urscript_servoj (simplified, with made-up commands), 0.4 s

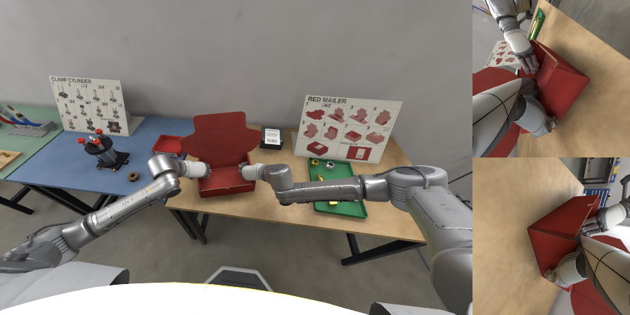R joints 54 41 -95 106 -8 -37 4, 601 -13 37, 82 -1 -57, -16 95 -26, 4, tips 19 51 133, 24 72 134, 7 70 134, -11 67 130. L joints 10 46 -37 123 32 -55 -32, 542 221 31, 47 18 -86, -25 97 7, 4, tips 18 -44 132, 25 -64 134, 7 -64 134, -12 -64 131. Torso joints 776. Base. Head 6 50. Camera 130 8 670, 64 7 -77, 11 -99 0
right: servoj([0.9451, 0.7082, -1.6619, 1.8459, -0.1330, -0.6449, 0.0644])
right: rq_move(245)
right: set_thumb([0.019, 0.051, 0.133])
right: set_index([0.024, 0.072, 0.134])
right: set_middle([0.007, 0.070, 0.134])
right: set_ring([-0.011, 0.067, 0.130])
left: servoj([0.1765, 0.8014, -0.6531, 2.1506, 0.5531, -0.9575, -0.5587])
left: rq_move(246)
left: set_thumb([0.018, -0.044, 0.132])
left: set_index([0.025, -0.064, 0.134])
left: set_middle([0.007, -0.064, 0.134])
left: set_ring([-0.012, -0.064, 0.131])
set_torso([0.776])
set_base([0.000, 0.000, 0.0000])
set_head([0.1061, 0.8712])

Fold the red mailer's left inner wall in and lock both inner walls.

right: servoj([0.9050, 0.6950, -1.6453, 1.8159, -0.2023, -0.6455, 0.0624])
right: rq_move(255)
right: set_thumb([0.018, 0.063, 0.128])
right: set_index([0.024, 0.067, 0.134])
right: set_ring([-0.011, 0.068, 0.131])
left: servoj([0.0709, 0.7381, -0.6575, 2.1312, 0.2887, -0.8283, -0.6178])
left: rq_move(255)
left: set_thumb([0.011, -0.049, 0.130])
left: set_index([0.024, -0.060, 0.133])
left: set_middle([0.006, -0.059, 0.132])
left: set_ring([-0.012, -0.062, 0.130])
set_torso([0.775])
set_base([0.000, 0.000, 0.0003])
